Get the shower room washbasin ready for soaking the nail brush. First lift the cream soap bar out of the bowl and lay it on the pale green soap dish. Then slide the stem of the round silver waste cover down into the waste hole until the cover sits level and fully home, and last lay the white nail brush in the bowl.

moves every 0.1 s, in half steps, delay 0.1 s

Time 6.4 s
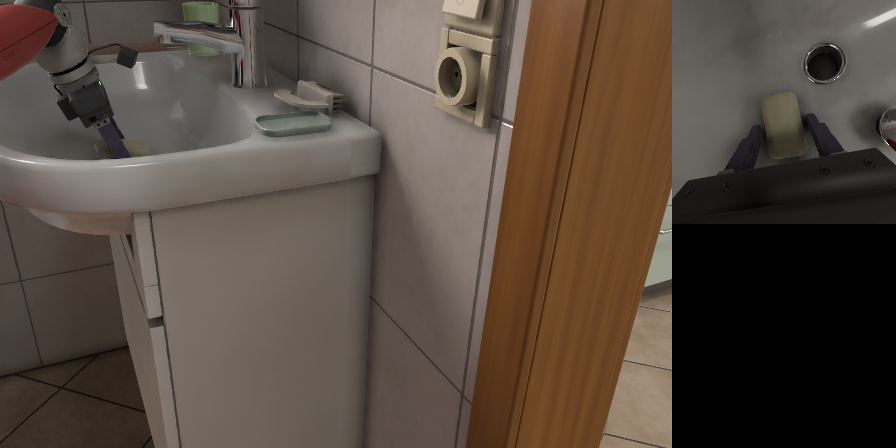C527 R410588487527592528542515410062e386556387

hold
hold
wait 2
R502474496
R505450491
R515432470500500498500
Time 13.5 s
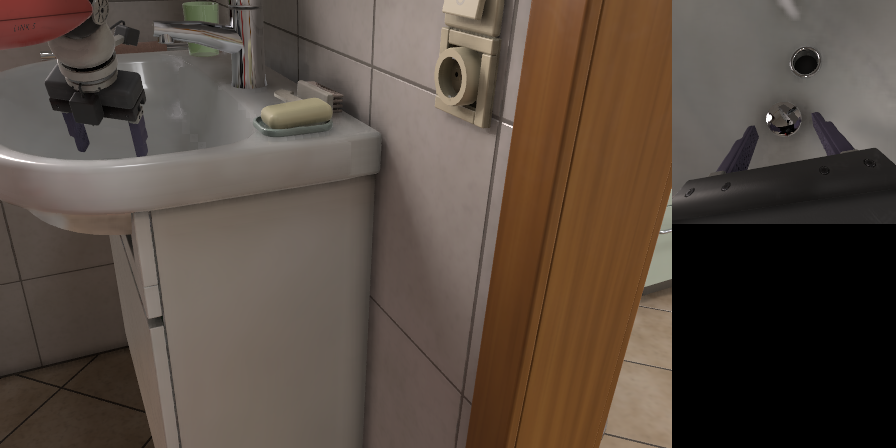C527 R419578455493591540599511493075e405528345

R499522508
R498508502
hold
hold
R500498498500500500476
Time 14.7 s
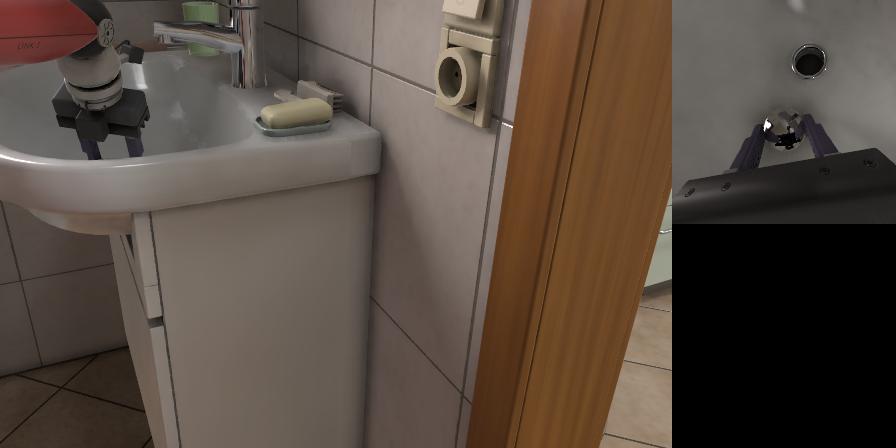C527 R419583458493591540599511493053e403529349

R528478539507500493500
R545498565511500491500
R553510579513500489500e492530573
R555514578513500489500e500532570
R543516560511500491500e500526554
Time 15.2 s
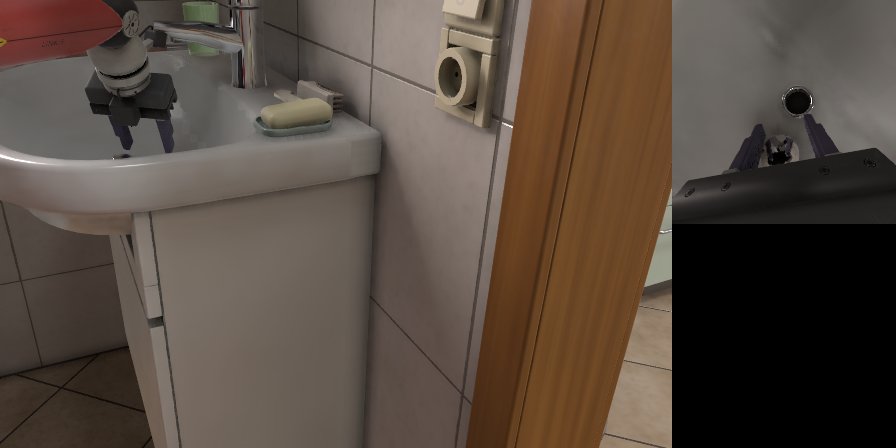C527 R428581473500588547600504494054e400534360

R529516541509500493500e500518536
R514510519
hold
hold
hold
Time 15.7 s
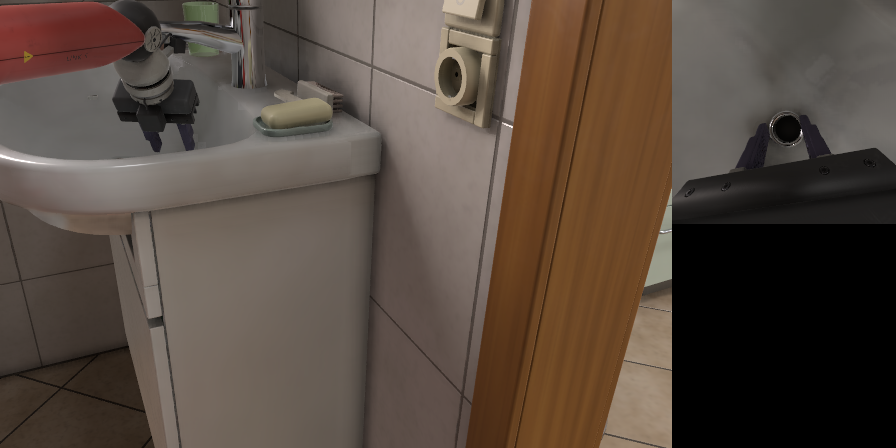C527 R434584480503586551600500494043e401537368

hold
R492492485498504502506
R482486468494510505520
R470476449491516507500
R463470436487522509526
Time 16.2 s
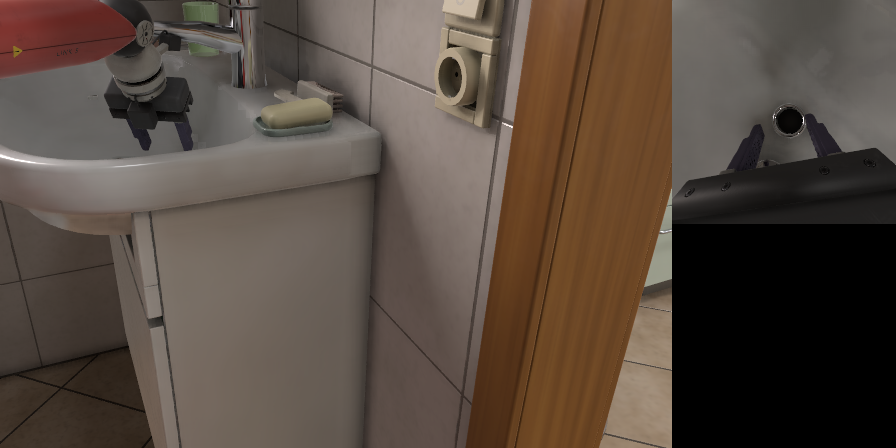C527 R432582476504587549599502489063e400536366

R460466430487524509500
R460470432487524509500
R468476443489520509500
R477482458491514507500
R489490477
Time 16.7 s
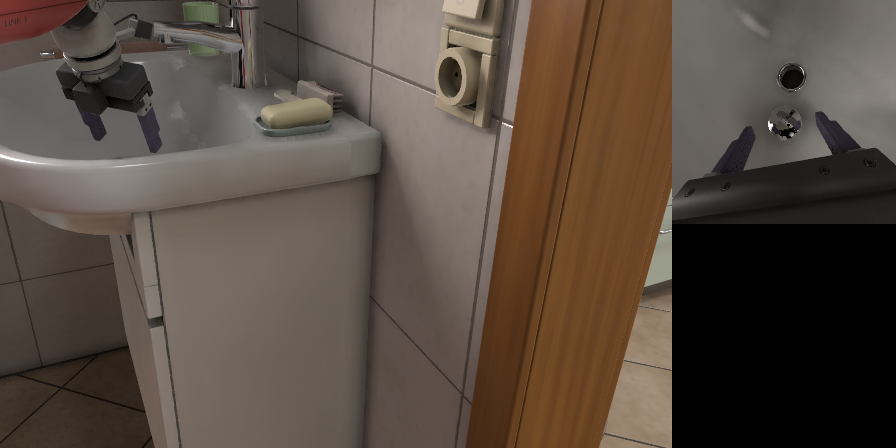C527 R422575460505592539595508469084e397532354

hold
R500498498
hold
hold
hold
R501518506500500500491
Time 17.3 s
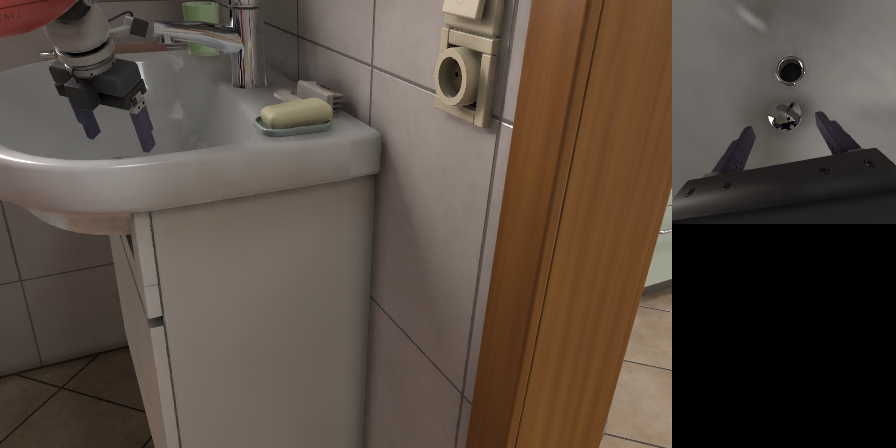C527 R421574458505593537594508467084e397531352

R502538514e494508519
R502544518e494510523
R504538514500500500492e494508521
R503524508
hold
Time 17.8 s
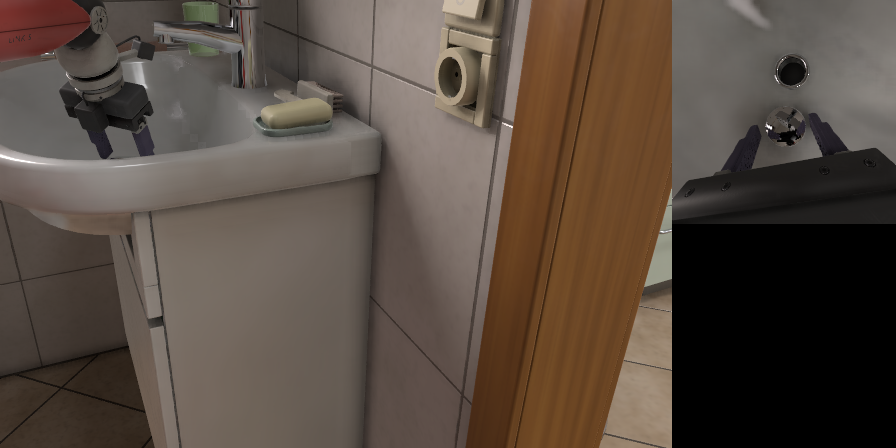C527 R422583462505593537594508467067e396533356

R500500498
hold
R500498498500500500476
hold
hold
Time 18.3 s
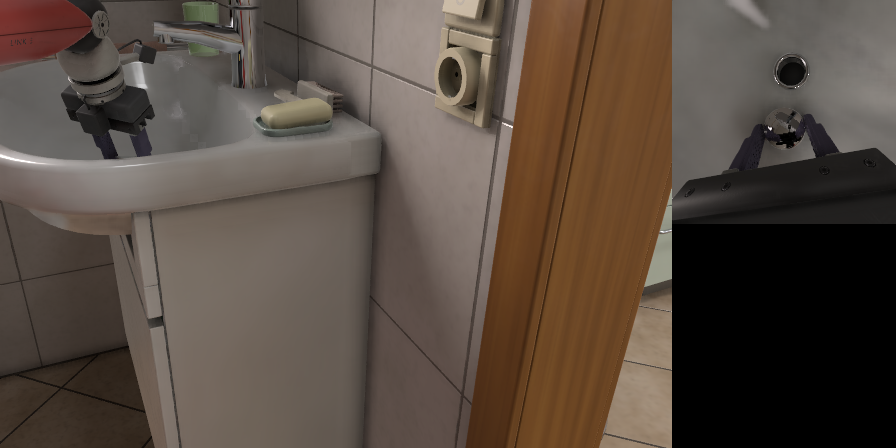C527 R422584462505593537594508467054e396533356

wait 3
R507480509502500498500
R519466524506500495500
R538480554513500489500
R553504577518500482500
R550520573516500484500
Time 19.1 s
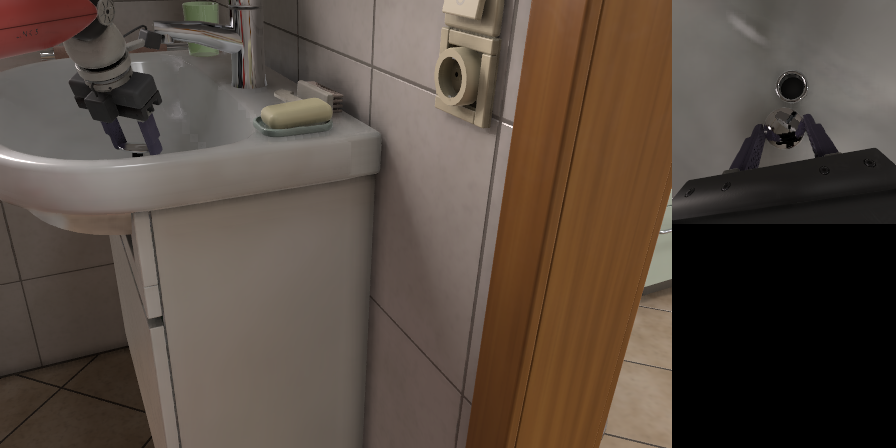C527 R426580468508591541594506468053e395535361

R538520552513500489500
R521510526507500493500
hold
hold
hold
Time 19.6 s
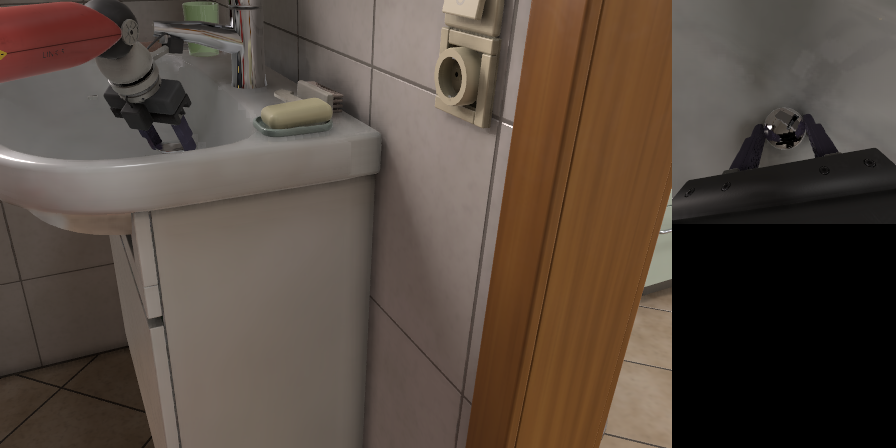C527 R434584480517586548595500468053e394540370

R502512498504500500500
R502528498506500501500
R500534498
R500530498
R500518498
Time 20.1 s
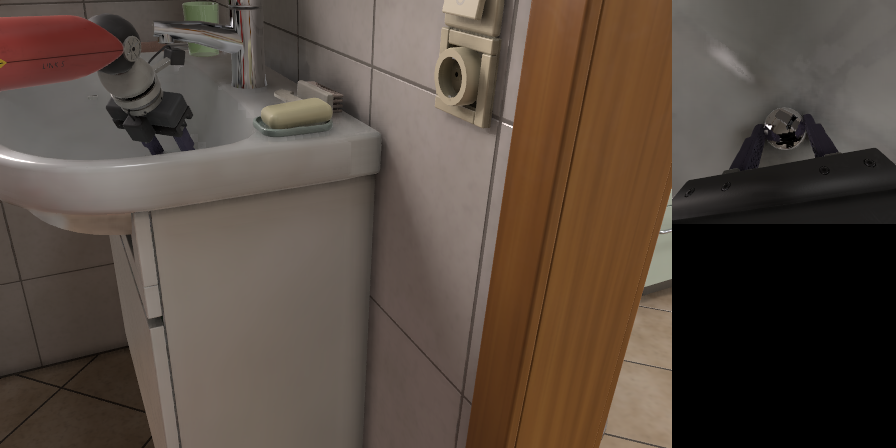C527 R434589480516585551595501468053e394539369

R500506498500500500512
hold
R502500498
R508500495
hold
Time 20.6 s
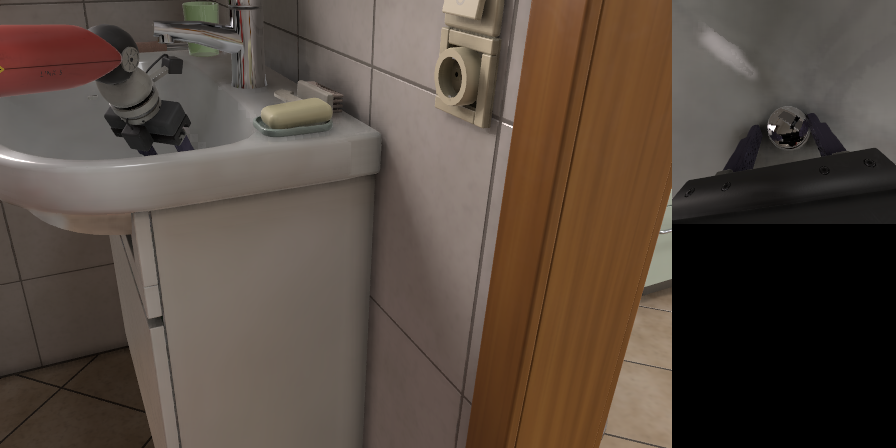C527 R433591481516585551595501468064e393540369

hold
R506500497
hold
hold
R502478484e505492487
R502454468500504498507e507484473
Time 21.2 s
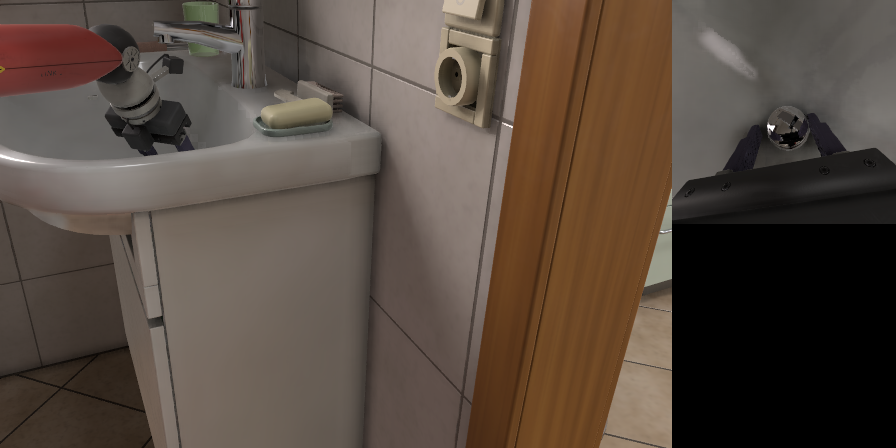C527 R434591480516585551595501468065e393539369

R515432456500510498500
R533424450502518498506
R552420446502524500500
R560422445502528500507
R564424447502530498500
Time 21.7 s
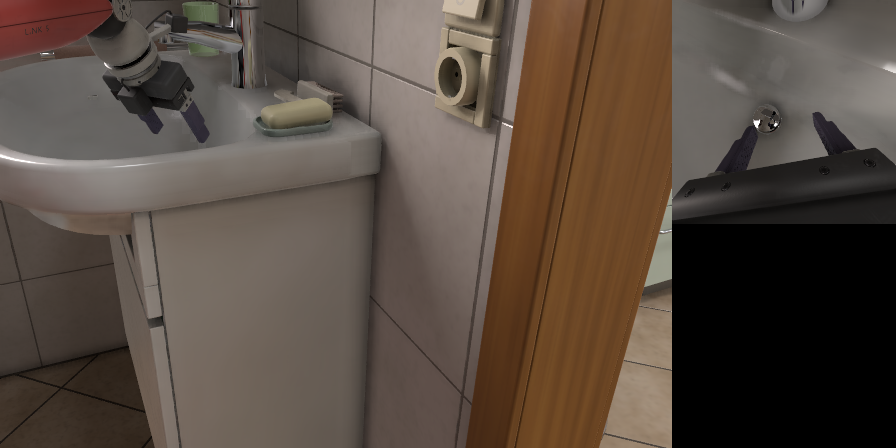C527 R442572468524584549589501455083e395534359

R564424447500530496507
R571424448502530498500
R577428451502532498508
R588438458502534498500
R595452471502536496510
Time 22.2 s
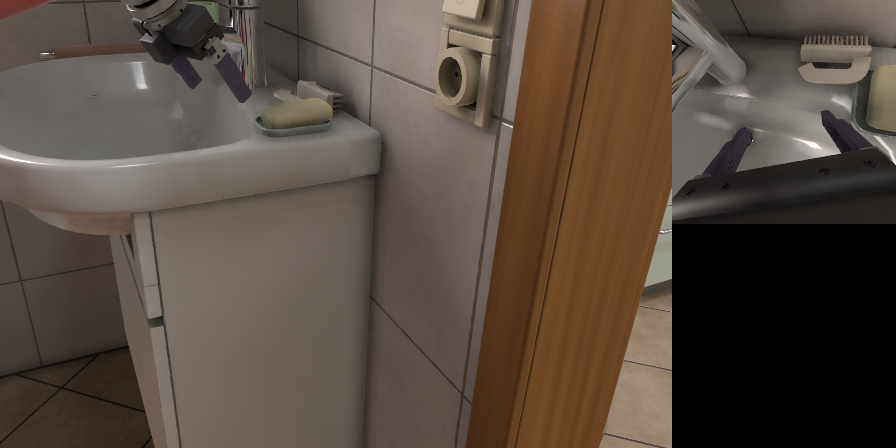C527 R461552455539583541573500431099e398533358

R604476491502534496500
R604496509502530498500
R588508514502524498500
R564508511502518498500e541522544
R533504504e523512522
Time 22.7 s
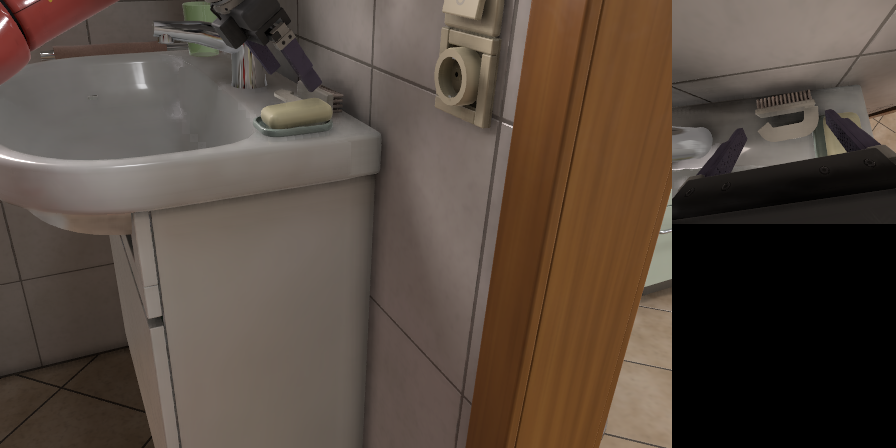C527 R486549455550581529551500414109e408540374

Re507504509
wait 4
R498498498
hold
hold
hold
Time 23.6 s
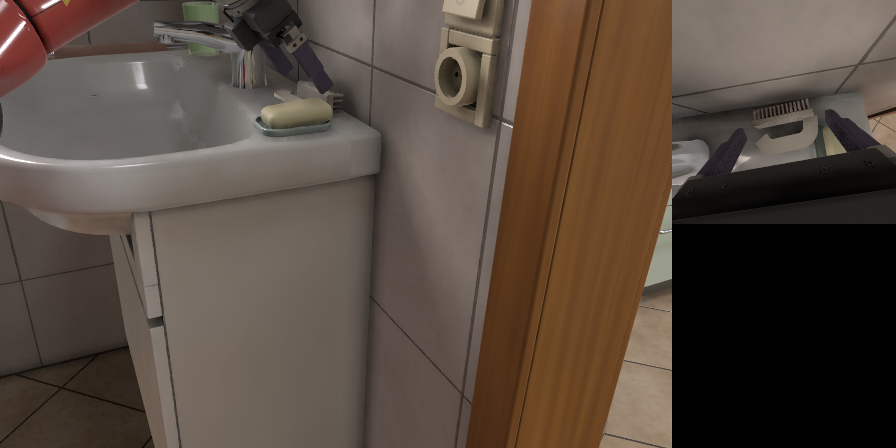C527 R489550455551581529549500413109e411541377

R508514503
R519530510
R523536511
R519528508
R510516503
R504506502
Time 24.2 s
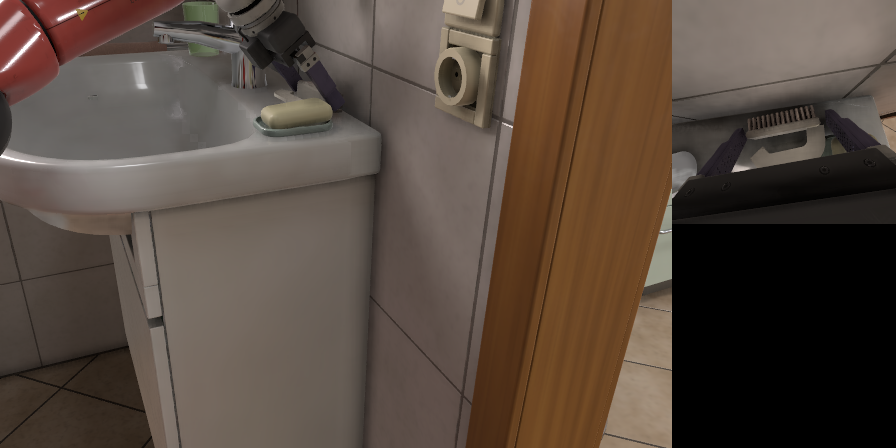C527 R493557458551581529549500413109e412543379

hold
hold
R498498496502500500476
hold
hold
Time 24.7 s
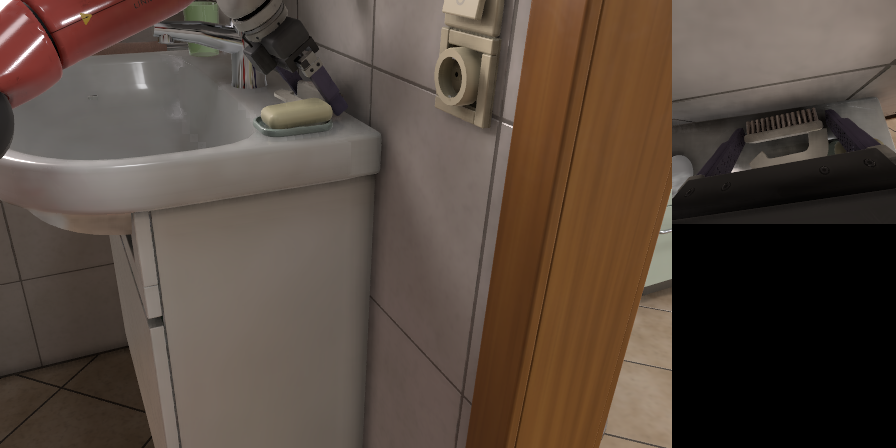C527 R494558458551581529549500413108e412543379

hold
R500498498
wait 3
R494478497
R487460493
R468454483
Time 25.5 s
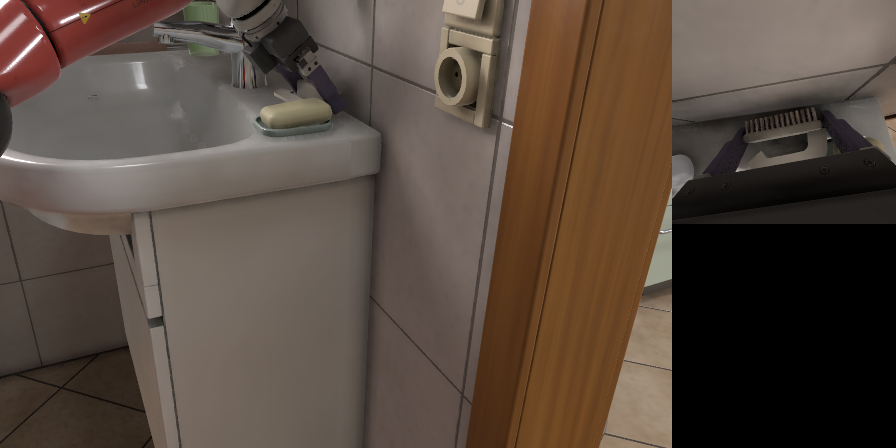C527 R494556458551581529549500413100e412543379

R445460478498496500500
R418478485496486502500
R403500493494478505500
R395512500495474507500e458476450
R395516500495472507500
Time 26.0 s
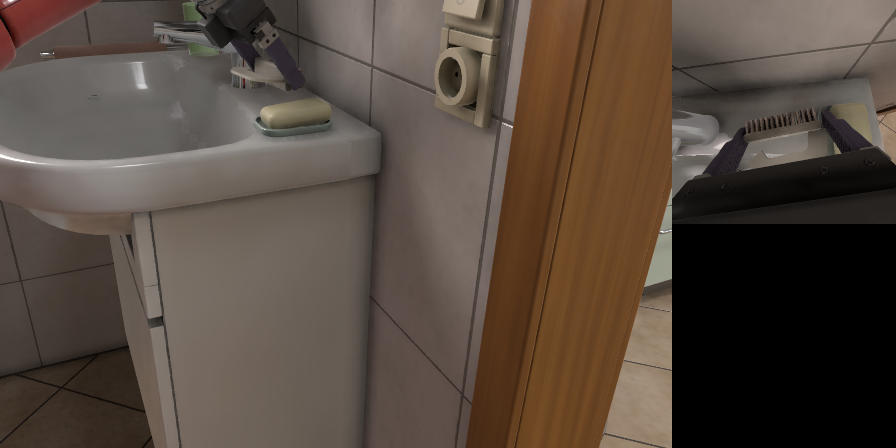C527 R477549455547582532557499418100e405539372

R400522501495472507500
R402532503495472507500
R404544507495472507500
R410552506494472505500
R416560507494472505500e502486466
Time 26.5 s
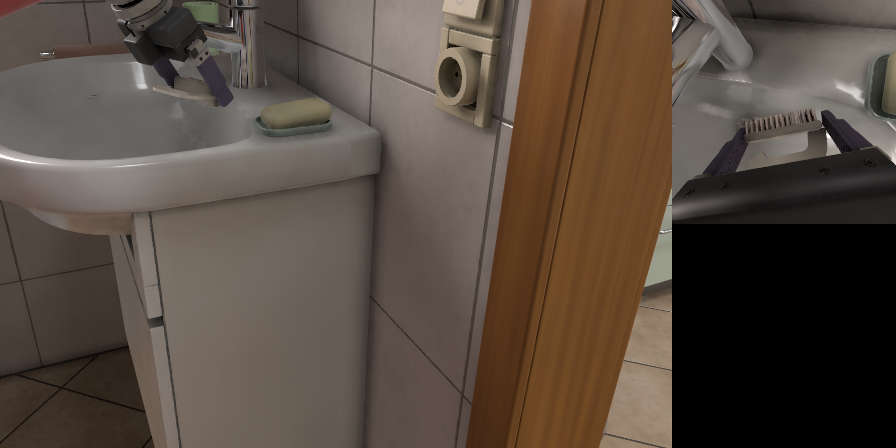C527 R450557457533586538576499436100e396534358

R420564509495472507500e511488471
R426568508495472507500e506492481
R430570508495476507500e501496490
R456562503496484504500e500498496
R480552500e496502498
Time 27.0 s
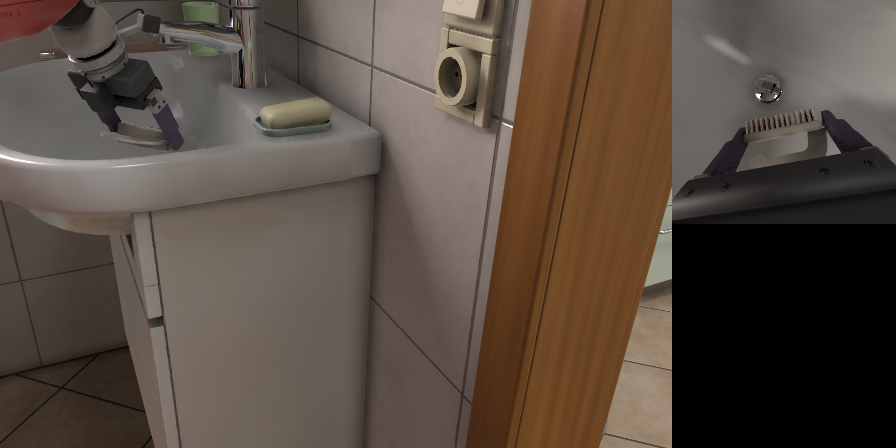C527 R429575459519590540590500457100e397531351

R496530498
R500508498
hold
hold
hold
hold
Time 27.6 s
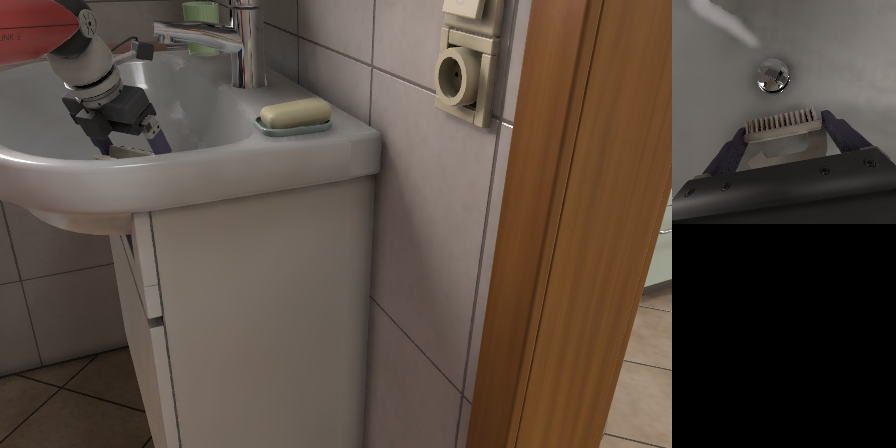C527 R427583459517590540591501459100e397531351

hold
R502500500
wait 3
R500508496504498498500
R500518496
R502522496504498498500
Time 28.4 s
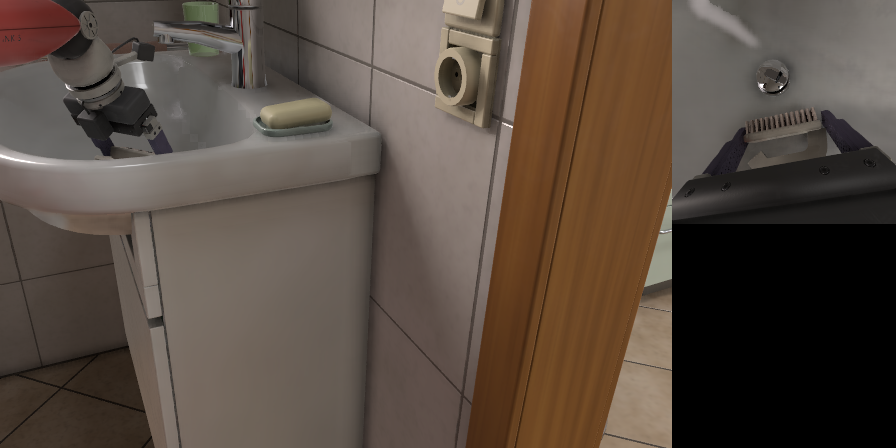C527 R427584460518590541592501460100e397531350

R502520498
R502512498
R500506498500500500510
R500500498
R500496498
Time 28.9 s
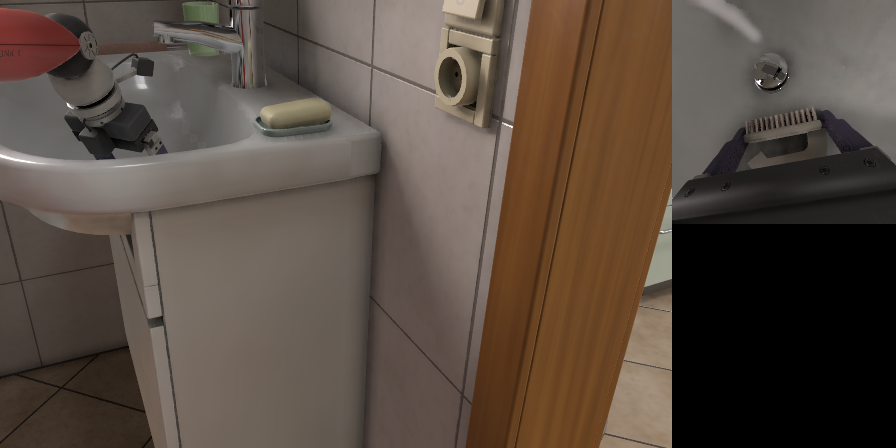C527 R427588459518589543592500461104e396530349

hold
hold
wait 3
R497480488
R494458479
R490440465
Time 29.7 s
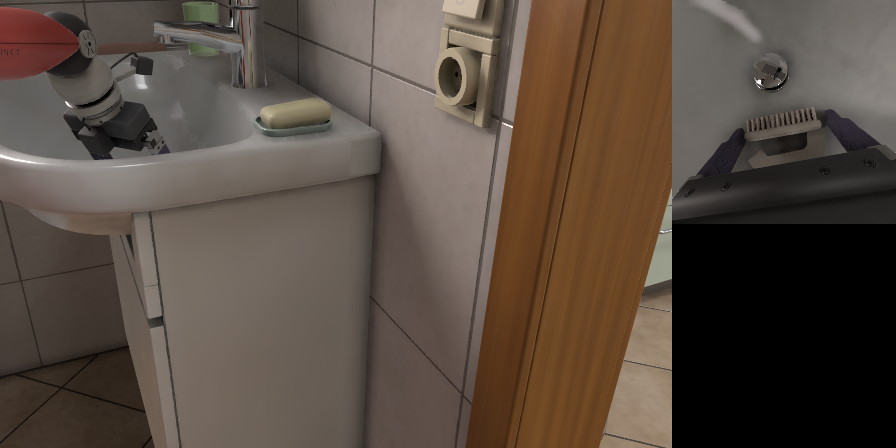C527 R427587459518589542592500461110e397530348

R491430457
R493422453e547484455
R495424452e560484457
R497438458
R498456468
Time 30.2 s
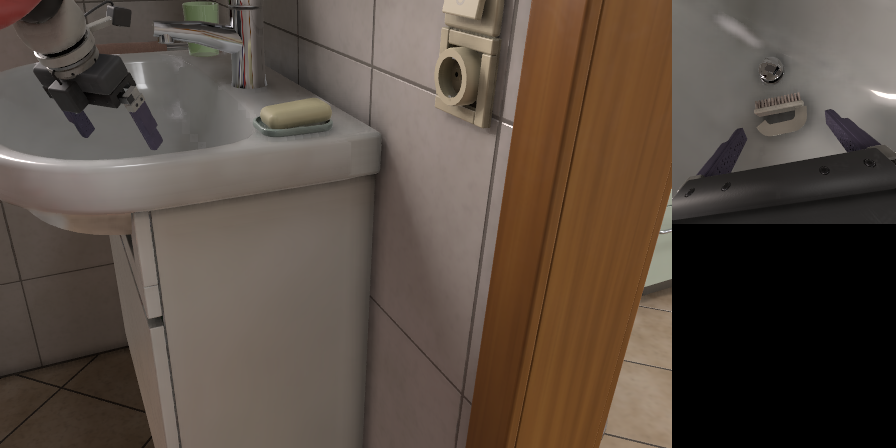C527 R425568448518589543592500461110e409526336

R500476482
hold
hold
hold
hold
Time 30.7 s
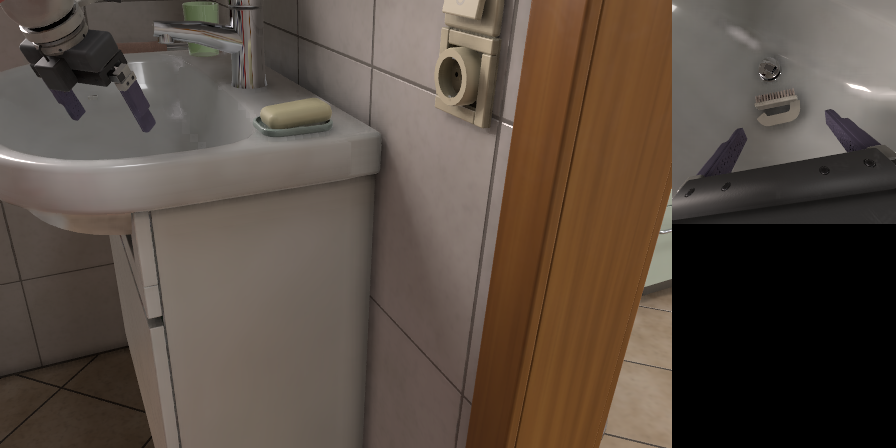C527 R425562444518589543592500461110e416525333

hold
R500498496
hold
hold
hold
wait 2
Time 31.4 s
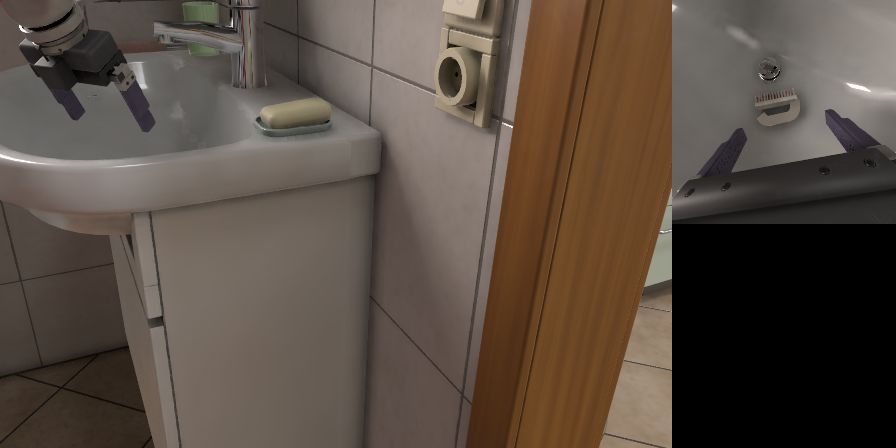C527 R425562444518589542592500461110e417525333

hold
hold
hold
hold
hold
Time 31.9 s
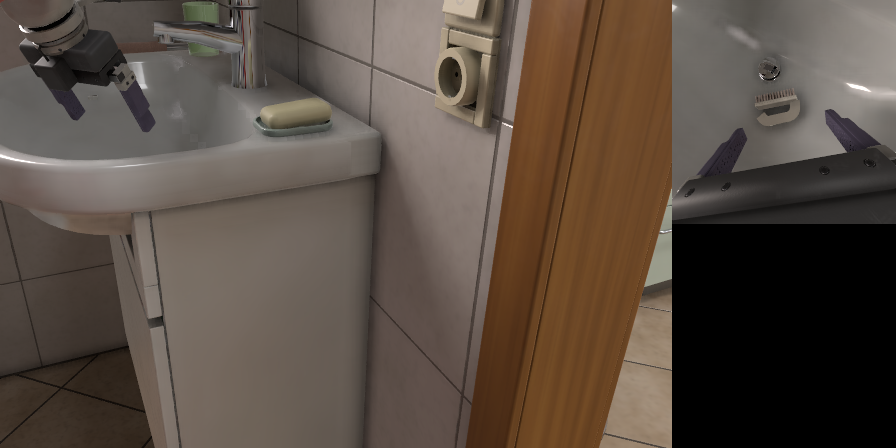C527 R425562444518589542592500461110e417525333

done
